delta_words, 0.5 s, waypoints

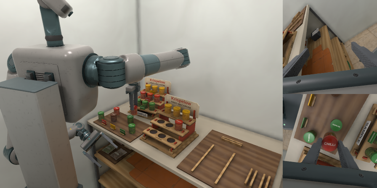R -66 583 1183, -1 100 0, 42 0 91, 47. L -217 760 891, 77 44 -47, -64 50 -58, 128. Base. Camera 1629, -1 38 92, 100 2 0

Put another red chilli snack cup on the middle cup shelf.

R right 84 up 21 near 68 cw 43 close 5 L right 0 B500500500
